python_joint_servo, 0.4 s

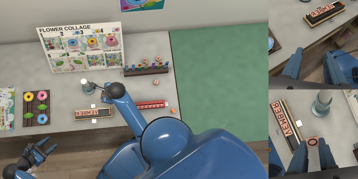R joints 15 -11 122 11 -93 135, 425 -264 158, 34 11 -93, 52 -85 9, 25. L joints 5 6 86 47 -94 88, 476 89 114, 1 -73 -68, -100 -2 0, 44. Torso joints 845. Base. Camera 132 -147 1383, 16 -19 -97, -76 -64 0
right.servo_j([0.268, -0.185, 2.126, 0.200, -1.629, 2.353])
right.gripper.move(0.025)
left.servo_j([0.092, 0.110, 1.495, 0.822, -1.649, 1.543])
left.gripper.move(0.044)
torso.move(0.845)
base.move(0.000, 0.000, 0.000)

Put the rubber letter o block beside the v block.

right.servo_j([0.145, -0.242, 1.986, 0.272, -1.529, 2.223])
right.gripper.move(0.014)
left.servo_j([0.092, 0.110, 1.495, 0.822, -1.648, 1.543])
base.move(0.000, 0.000, 0.001)
